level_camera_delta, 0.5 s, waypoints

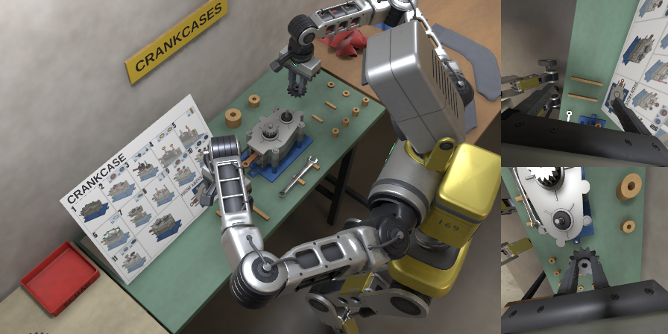R 129 1115 1031, 0 100 0, -77 0 63, 23. L -58 1089 635, 0 100 0, -75 0 66, 110. Base. Camera 1282, 0 83 56, 100 0 0

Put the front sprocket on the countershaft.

R470475427500510500490 L500500500 B500500500
